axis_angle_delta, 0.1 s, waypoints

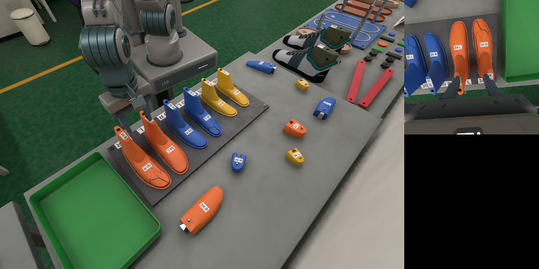R 434 -271 134, -1 0 -100, 14 -99 0, 54. Base. Camera 830 -324 563, -49 33 -81, 57 82 -1

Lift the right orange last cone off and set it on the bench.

position: -0.7 -5.0 -1.0; rotation: -0.76 -0.33 0.55 0.3
base: 0.0 0.0 0.0
